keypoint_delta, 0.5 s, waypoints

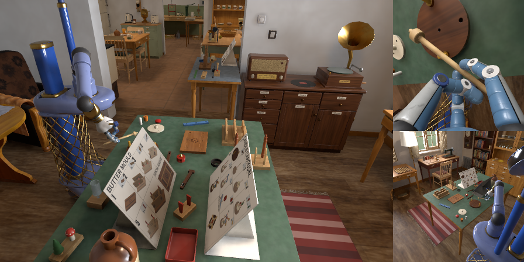R -411 679 1113, 39 89 25, -73 46 -51, 18, tips 0 28 101, 11 4 147, -11 4 147. Base. Camera 801, 1 49 87, 100 -1 0

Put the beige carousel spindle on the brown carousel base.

R580452572405543406428505412t500501501i492499497m508498496 B500500500
